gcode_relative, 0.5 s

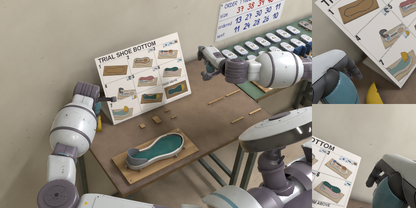R 785 -239 214, 53 -3 -85, 81 -29 51, 31, tips 24 23 135, 24 94 137, 8 54 93. L 885 234 77, 2 -1 -100, -92 40 -2, 64, tips 21 0 153, 21 -115 155, 8 -54 93. Base. Camera -260 717 1249, 61 -42 -67, -55 -84 3

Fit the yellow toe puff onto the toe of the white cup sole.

T1 G91 G1 X0.0 Y0.0 Z0.0 A0.0 B0.0 C0.0 S31.4
T2 G91 G1 X2.8 Y-23.6 Z-33.6 A-0.3 B0.2 C0.8 S63.9
